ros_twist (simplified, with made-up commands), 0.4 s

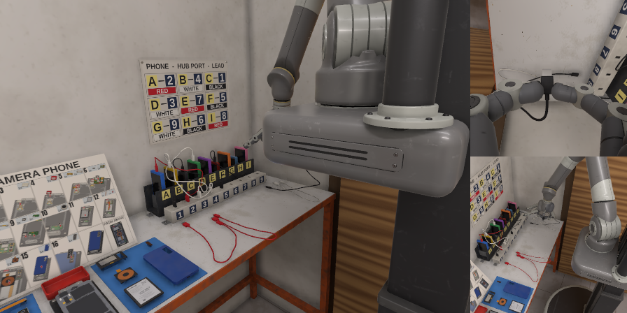R 452 -302 981, 15 -11 -98, 98 11 14, 9, tips 0 -18 158, 30 125 156, 0 14 160, -30 126 156. Base. Camera -153 535 1267, 68 -68 -27, -72 -70 -4

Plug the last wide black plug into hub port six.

twist: {linear: {x: -0.040, y: 0.011, z: 0.031}, angular: {x: -0.02, y: 0.16, z: 0.68}}
gripper: {position: 0.000}
thumb: {thumb_x: 0.000, thumb_y: 0.000, thumb_z: 0.000}
index: {index_x: 0.000, index_y: 0.000, index_z: 0.000}
middle: {middle_x: 0.000, middle_y: 0.000, middle_z: 0.000}
ring: {ring_x: 0.000, ring_y: 0.000, ring_z: 0.000}
cmd_vel: {linear: {x: 0.000, y: 0.000}, angular: {z: 0.000}}
